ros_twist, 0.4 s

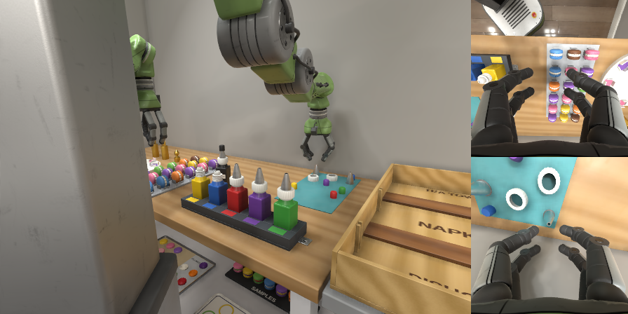R 615 -459 934, 16 -6 -98, 36 93 0, 32, tips 19 -24 146, 18 24 146, -18 23 146, -18 -24 146. L 434 99 1045, 0 0 -100, 58 81 0, 52, tips 19 34 146, 18 -34 146, -18 -34 146, -18 34 146. Base. Camera -285 -227 1170, 96 8 -25, 7 -100 -4

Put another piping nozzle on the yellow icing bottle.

right_twist: {linear: {x: 0.002, y: 0.000, z: -0.015}, angular: {x: 0.00, y: 0.00, z: 0.00}}
right_gripper: {position: 0.025}
right_thumb: {thumb_x: 0.000, thumb_y: 0.008, thumb_z: 0.000}
right_index: {index_x: 0.000, index_y: -0.010, index_z: 0.000}
right_middle: {middle_x: 0.000, middle_y: -0.012, middle_z: 0.001}
right_ring: {ring_x: 0.000, ring_y: 0.012, ring_z: 0.000}
left_twist: {linear: {x: 0.000, y: 0.000, z: 0.000}, angular: {x: 0.00, y: 0.00, z: 0.00}}
left_gripper: {position: 0.053}
left_thumb: {thumb_x: 0.000, thumb_y: 0.000, thumb_z: 0.000}
left_index: {index_x: 0.000, index_y: 0.000, index_z: 0.000}
left_middle: {middle_x: 0.000, middle_y: 0.000, middle_z: 0.000}
left_ring: {ring_x: 0.000, ring_y: 0.000, ring_z: 0.000}
cmd_vel: {linear: {x: 0.000, y: 0.000}, angular: {z: 0.000}}
